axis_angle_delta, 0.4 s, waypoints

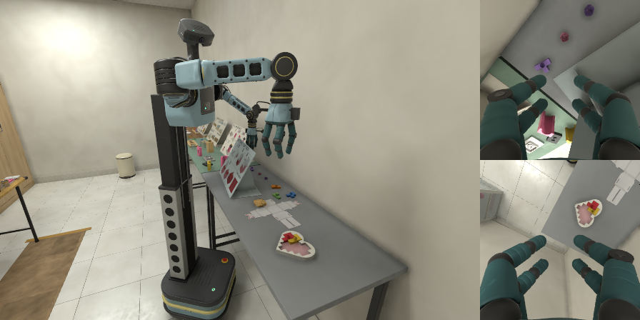R 500 -458 440, 1 0 -100, 42 91 0, 34, tips 19 -25 131, 19 25 131, -19 25 131, -19 -24 131. L 271 425 208, 0 -1 -100, -16 -99 1, 34, tips 19 25 131, 19 -25 131, -19 -25 131, -19 25 131. Base. Camera 525 -1070 615, -21 92 -32, 98 22 0

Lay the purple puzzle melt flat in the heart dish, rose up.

right position: 0.0 0.0 0.0; gripper: 3.4; thumb: 0.0 0.0 0.0; index: 0.0 0.0 0.0; middle: 0.0 0.0 0.0; ring: 0.0 0.0 0.0
left position: -2.6 5.8 -15.1; rotation: 0.34 -0.09 -0.94 1.5; thumb: 0.0 -0.1 0.0; index: 0.0 0.0 0.0; middle: 0.0 0.0 0.0; ring: 0.0 0.0 0.0
base: 0.0 0.0 0.0
